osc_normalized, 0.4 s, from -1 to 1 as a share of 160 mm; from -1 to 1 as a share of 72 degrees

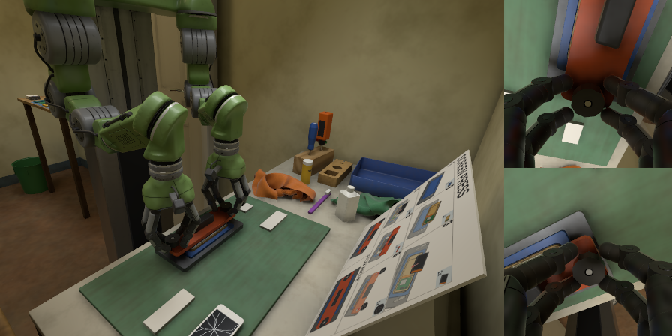R 470 -209 64, 0 0 -100, -34 -94 0, 19, tips 19 -17 147, 18 18 147, -18 18 147, -18 -16 147. L 456 -39 63, -1 0 -100, -95 -31 1, 27, tips 19 22 147, 18 -22 146, -18 -22 146, -18 21 146. Base. Camera 875 -461 430, -57 71 -40, 77 64 4

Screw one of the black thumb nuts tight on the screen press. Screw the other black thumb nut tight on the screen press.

[-0.001, -0.002, 0.003, 0.000, -0.001, 0.018, 0.94, 0.000, 0.057, -0.018, 0.000, -0.074, -0.024, 0.000, -0.075, -0.024, 0.000, 0.068, -0.024, 0.000, -0.003, 0.000, 0.001, -0.004, 0.389, 0.86, 0.000, -0.058, -0.007, 0.000, 0.066, -0.011, 0.000, 0.074, -0.012, 0.000, -0.067, -0.010, 0.000, 0.000, 0.000]
